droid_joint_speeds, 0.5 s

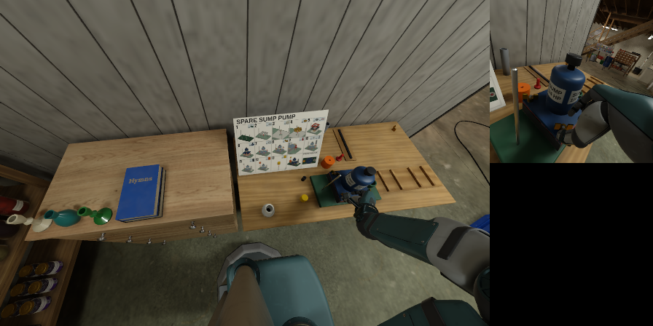R joints -44 32 129 -27 34, 412 385 957, -6 41 -91, 95 30 7, 19, tips 15 23 125, 15 71 126, 6 42 72. Torso joints 703. Base. Head 83 62. Camera -52 237 1635, 6 47 -88, 99 -12 0

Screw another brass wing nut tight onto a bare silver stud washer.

[-0.01, -0.15, 0.02, 0.17, -0.29, 0.52, 0.000, -0.018, 0.000, 0.000, 0.020, 0.000, 0.000, 0.003, 0.005, 0.000, 0.000, 0.000, 0.000, 0.00, 0.00]
